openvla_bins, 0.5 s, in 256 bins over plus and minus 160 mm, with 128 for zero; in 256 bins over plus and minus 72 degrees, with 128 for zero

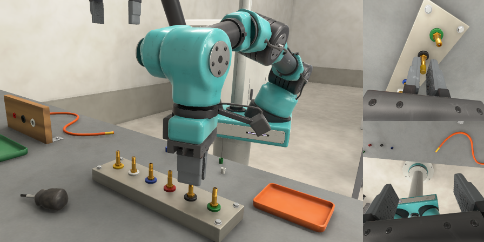R -163 -254 718, -3 96 28, -93 -13 34, 94. L 17 87 478, -4 96 29, -35 26 -90, 14. Camera 288, 3 -96 -28

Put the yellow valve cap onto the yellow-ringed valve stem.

128 128 128 128 128 128 255 128 128 128 129 124 126 25
